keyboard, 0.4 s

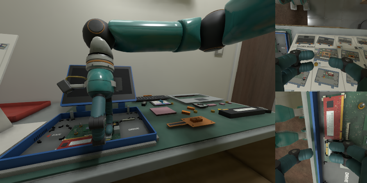R -73 134 172, 8 95 -30, -24 31 92, 27, tips 0 -23 130, 12 21 131, -12 22 131. L -400 -84 84, -1 100 0, -97 -1 -25, 24, tips 0 22 129, 12 -20 131, -12 -20 130. Base. Camera 165, 0 18 98, 100 0 0

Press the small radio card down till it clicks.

R> f10 s1 L> x1
